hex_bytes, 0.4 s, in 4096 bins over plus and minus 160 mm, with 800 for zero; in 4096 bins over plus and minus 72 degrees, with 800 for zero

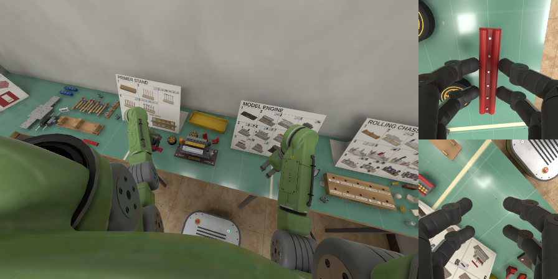R 278 647 240, 0 100 -1, -87 0 -50, 33, tips 19 -25 146, 18 24 147, -18 25 146, -18 -25 147. L -324 768 420, -1 100 -5, -33 -5 -94, 19, tips 19 18 146, 18 -17 146, -18 -18 146, -18 17 146. Base. Camera 839, 0 85 52, 100 0 0

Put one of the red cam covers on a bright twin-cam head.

7FE7FB803800800800BC8800800800800800800800800800800800800AA45DC4D871B8077DDF82800800800800800800800800800800800800800800800
